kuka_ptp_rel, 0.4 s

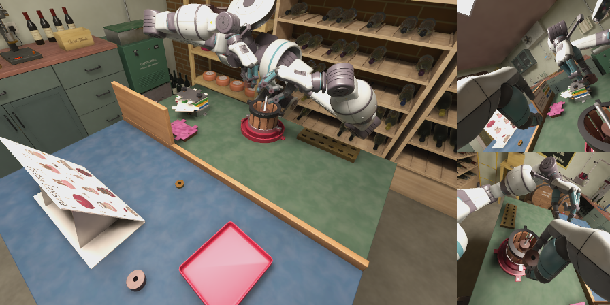R joints 146 16 -75 124 101 -62 39, 377 230 219, -13 1 -99, 19 98 -2, 24, tips 22 26 153, 23 86 155, 9 56 79. L joints 8 65 68 123 135 -67 -33, 474 418 263, 36 -53 -76, -43 63 -65, 23, tips 22 -28 153, 23 -88 155, 8 -55 93. Torso joints 272. Base. Camera 1077 909 660, -48 -56 -67, -77 64 1

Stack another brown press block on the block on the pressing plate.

R: PTP_REL {A1 -0.08, A2 0.02, A3 -0.04, A4 -0.08, A5 0.01, A6 0.00, A7 -0.12}
R: GRIP(9.3)
L: PTP_REL {A1 -0.02, A2 0.07, A3 -0.12, A4 -0.07, A5 -0.01, A6 0.06, A7 -0.07}
L: GRIP(23.5)
SET_base({forward -10.4, left 59.2, turn_left -0.96})
